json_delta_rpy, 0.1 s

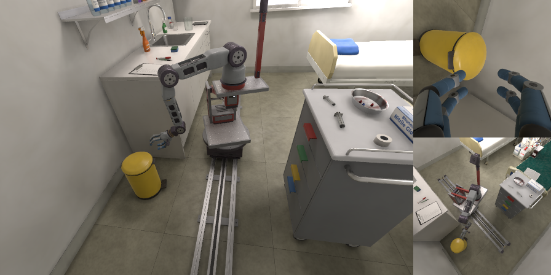R 370 -612 534, -4 -84 -54, 16 -54 83, 57, tips 18 -37 146, 18 36 147, -18 36 147, -18 -36 147. Base. Camera 1495 -299 1493, -76 5 -65, 13 99 -7

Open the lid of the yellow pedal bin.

{"arm": {"position": {"x": -1.4, "y": -2.2, "z": -11.5}, "rotation": {"roll": -2.6, "pitch": -1.9, "yaw": -1.1}, "grip": 0.46}}
